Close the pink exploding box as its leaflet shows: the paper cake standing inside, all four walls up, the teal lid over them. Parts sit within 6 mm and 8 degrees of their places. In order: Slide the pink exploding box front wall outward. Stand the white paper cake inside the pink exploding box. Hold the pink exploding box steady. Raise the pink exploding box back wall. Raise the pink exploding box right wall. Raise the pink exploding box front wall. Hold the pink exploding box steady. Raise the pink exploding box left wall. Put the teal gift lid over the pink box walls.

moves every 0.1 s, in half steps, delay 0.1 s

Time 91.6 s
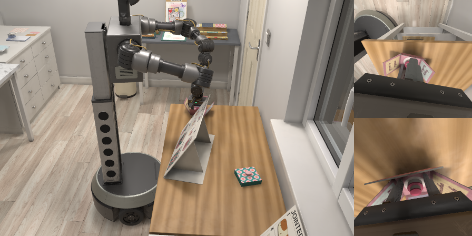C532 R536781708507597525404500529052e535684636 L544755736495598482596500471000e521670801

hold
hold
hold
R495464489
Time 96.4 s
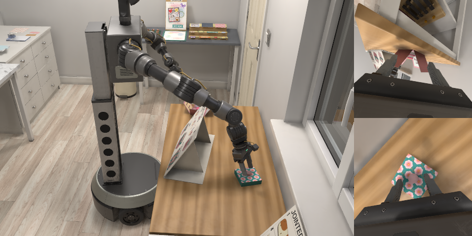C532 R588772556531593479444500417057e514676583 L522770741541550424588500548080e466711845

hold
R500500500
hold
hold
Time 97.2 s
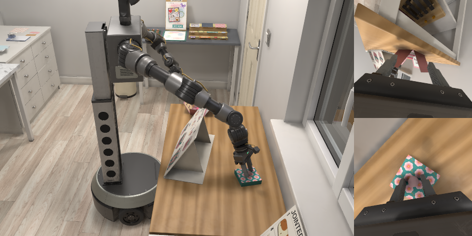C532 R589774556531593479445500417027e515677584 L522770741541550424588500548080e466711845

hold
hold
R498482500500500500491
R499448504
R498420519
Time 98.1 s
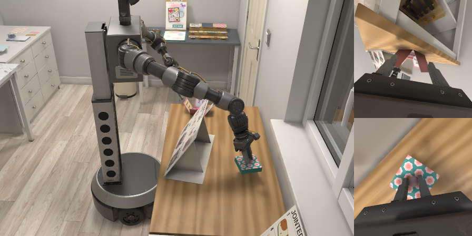C532 R588755565531593480443501418026e512662579 L522770741541550424588500548080e466711845

R508454611503506505500e528464532
R511462623505506505500e537470544
R513468622505506505500
R512472620505506505500
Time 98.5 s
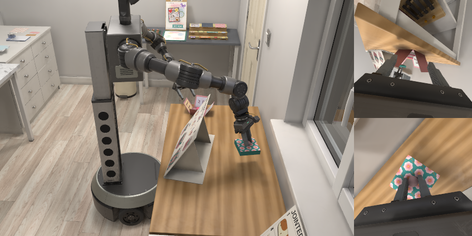C532 R590746587527594481440501420026e518656586 L522770741541550424588500548080e466710845

R516470619503506503500
R514472618503506505500
R512474617505506505500
R508476617505508505500
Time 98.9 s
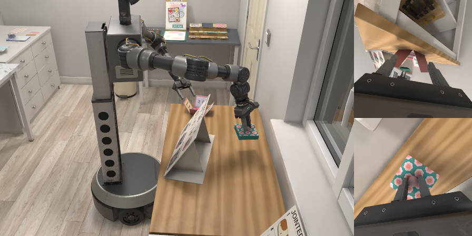C532 R593740611523596483437502423026e527654599 L522770741541550424588500548080e466710845

R501478617505508505500e535486576
R495482616505508505500e531482577
R486484614505508505500e524472572
R478488614508510506500e523468577
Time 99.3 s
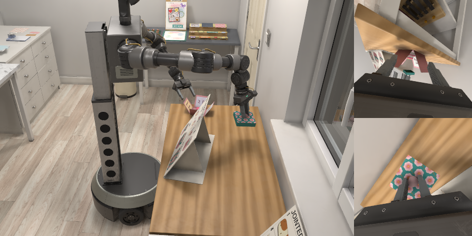C532 R593736634520597485433502426026e533650613 L522770741541550424588500548080e466711845

R472490614508510508500e518470576
R464496616508512508500e513474571
R458500615508512508500
R453502612510514508500e508490560
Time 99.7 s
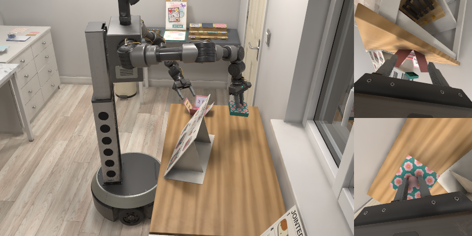C532 R587735657514598489427503432026e536645628 L522770741541550424588500548080e466711845

R448504609511514510500e506490558
R446508599511514510500
R441512590509512510500
R437518573508512508500
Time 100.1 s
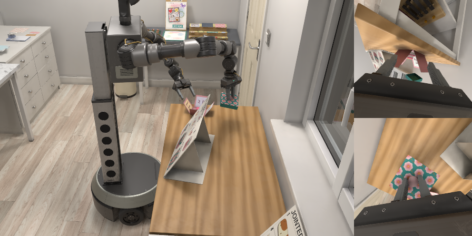C532 R577736678507600494420502439026e537645638 L522770741541550424588500548080e466711845

R434524557508512508500
R429530540510512508500
R426536524510512508500
R429534513508510506500
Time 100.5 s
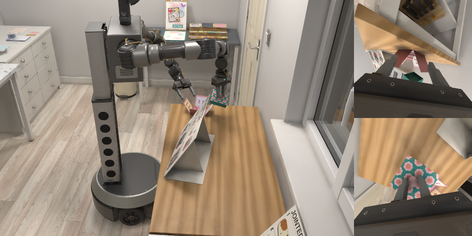C532 R563741689502600500416501446026e537651637 L522770741541550424588500548080e466711845

R434530508506510507500
R448522506505508505500
R462520503
R478516501503502503500
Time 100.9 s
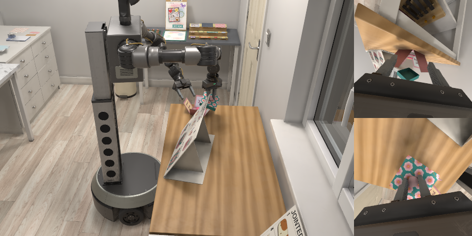C532 R551747690498600504412500452026e537656633 L522770741541550424588500548080e466711845

R488510501
hold
hold
R499512502e501504504 L506498484
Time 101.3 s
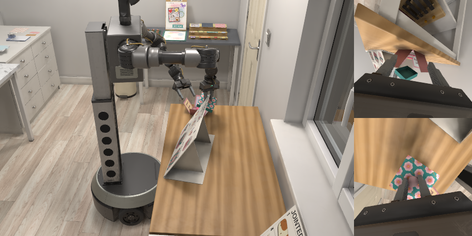C532 R549749691497600505412500452026e537657633 L522770741541550424588500548080e466711845

R499528504e502510510 L515498468
R499538506500500498500e503520514 L521498458
R498534509 L521498460
R491520514 L518498465
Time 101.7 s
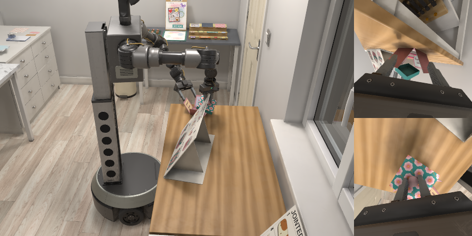C532 R549755692497600505412500452026e538660635 L526770734541550424588500547080e470714840

R489500521500500498500 L514494472
R486490526498500499500 L511492479
R484490527 L510494481
R484492527498500499500 L512494481
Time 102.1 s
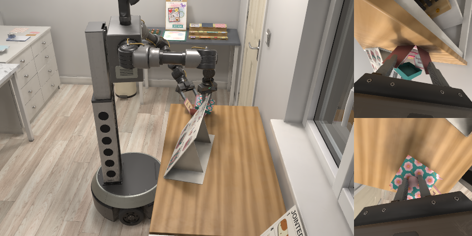C532 R546754696498600503412500452026e538661639 L528769729541550424588500548080e474715837

R486494526498498499500 L511494479
R487494524 L510494481
R487494524498500499500 L508496484
R487494522 L508496484
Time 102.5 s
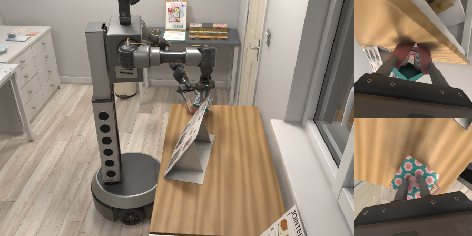C532 R544753701499600502412500452026e538660645 L530768726541550424588500548080e477716834

R487494522498500499500 L508496484
R489496521e498488527 L508496484
R489496521498500499500e497486532 L508498484
R489498521e497486530 L508498484
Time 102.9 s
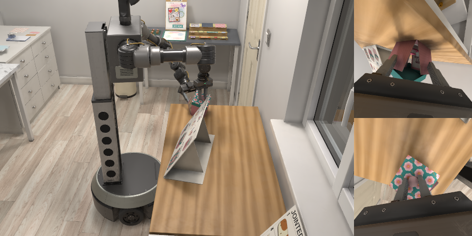C532 R541752706500600500412500452026e538658650 L532767722541550424588500547080e479717832

R489498521498500499500e496484534 L510498483
R489498521 L510500483
R489498521498500499500 L508498484
R491506513491500496500 L503500489
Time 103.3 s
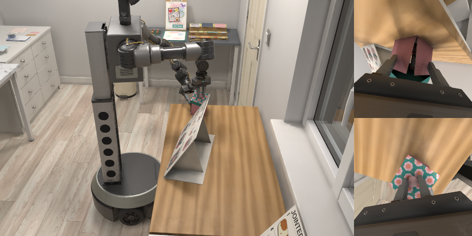C532 R539752710501600499412500452026e537656656 L534767719541550424588500547080e481718829

R496508507484500492500e491488556
R499510502481500490500e485476567
R499510504481500488500 L499500502500498500497
R498508500483500490500 L494506510500500500509
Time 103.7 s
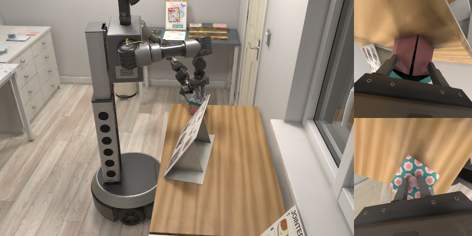C532 R538754711507599487412500452026e535653668 L534767719542550424588500548080e481718828

R500508500484500492500 L488510519
R500510500484500492500 L482508535
R498512500484500492500 L476504545
R497512503484500492500 L469502553e469480542
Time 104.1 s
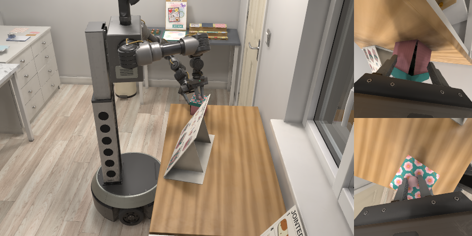C532 R538756711513596476412500452026e532655678 L531768724541550424588500548079e477717833

R499508502486500491500 L469500553
R499508502488500493500 L477498542
R500506502492500494500 L484500527
R500504500495500497500 L493500512
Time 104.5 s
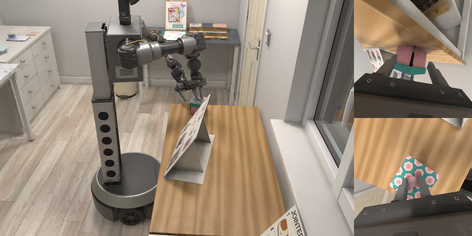C532 R538758712518593468412500452026e528658686 L526768733541550424588500548079e471713840

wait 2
L500500500
hold
R500500500500500500524
hold
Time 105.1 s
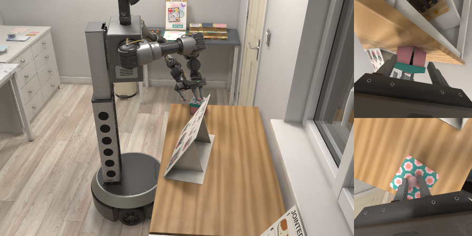C532 R538758712518593467412500452026e528658686 L526768734541550424588500548079e471713840

hold
hold
hold
hold
R500476500e497470503
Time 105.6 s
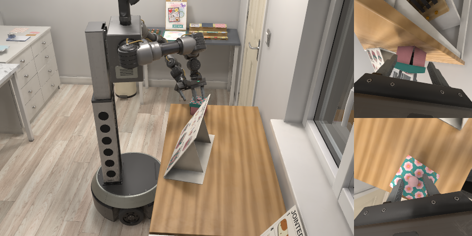C532 R538758712518593467412500452050e528658686 L526768734541550424588500548079e471713840

R500436500e493428504
R500400500e487392499
R498386499e484388494
R498410499e486418491
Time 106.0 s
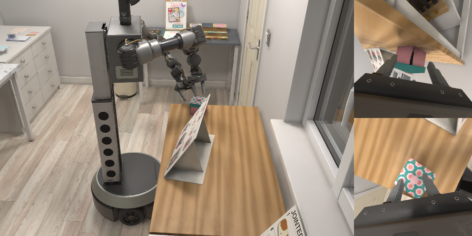C532 R538744712518593467412500452050e526640686 L526768734541550424588500548079e471713840

R500452498
hold
hold
hold
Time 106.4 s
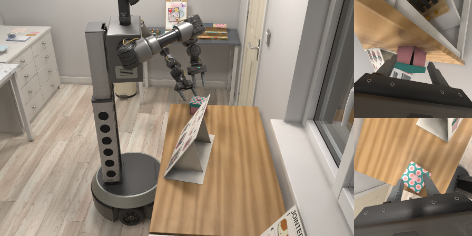C532 R538736711518593467412500452050e525635685 L526768734541550424588500548079e471713841

hold
hold
hold
hold
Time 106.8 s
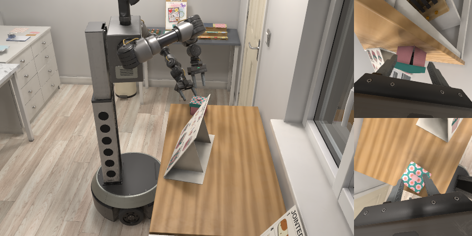C532 R538736711518593467412500452050e525635685 L526768734541550424588500548079e471713841

hold
hold
hold
hold
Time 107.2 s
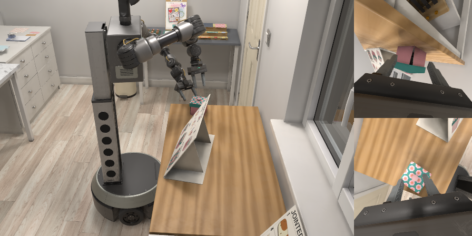C532 R538736711518593467412500452050e525635685 L526768734541550424588500548079e471713841

hold
hold
hold
hold
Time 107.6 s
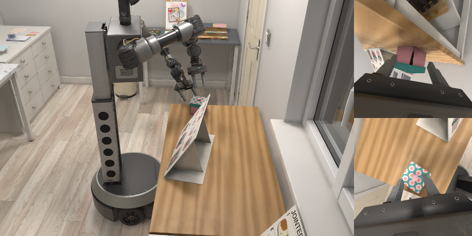C532 R538736711518593467412500452050e525635685 L526768734541550424588500548079e471713841

done
